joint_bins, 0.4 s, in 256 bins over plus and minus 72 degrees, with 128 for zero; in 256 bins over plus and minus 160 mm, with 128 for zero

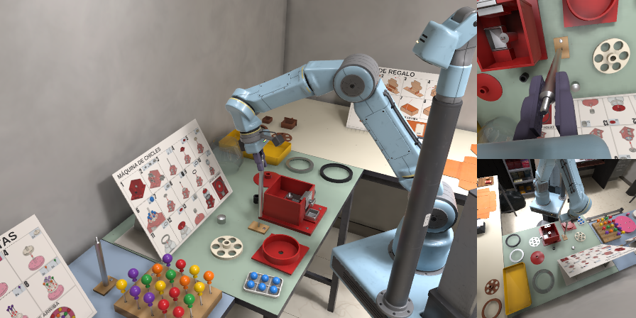R joints -51 31 -7 89 -24 94 -28, 391 349 241, -23 -21 -95, -67 74 0, 13. Torso joints 510. Base. Camera -616 843 918, 80 -33 -50, -38 -92 0

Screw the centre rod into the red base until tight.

134 118 134 127 107 141 88 1 128 128 128 128
